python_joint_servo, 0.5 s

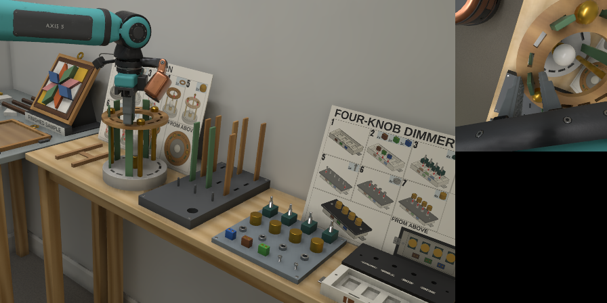R joints 24 -1 96 0 85 41, 597 -241 202, 0 0 -100, 91 42 0, 24. Camera -409 -1043 619, 83 42 -36, 47 -88 7
arm.servo_j([0.422, -0.015, 1.680, 0.000, 1.478, 0.710])
arm.gripper.move(0.024)

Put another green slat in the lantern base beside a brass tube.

arm.servo_j([0.437, 0.014, 1.581, 0.000, 1.549, 0.588])
